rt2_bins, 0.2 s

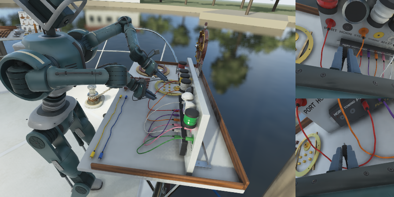R 488 162 961, 81 19 -55, -1 -94 -34, 13. L 543 181 1081, 81 0 -59, 0 -100 0, 13. Base. Camera 516 -734 1494, -6 85 -52, 99 10 6

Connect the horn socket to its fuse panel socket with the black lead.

0 167 129 120 128 128 128 254 153 128 116 128 128 127 255 128 128 128
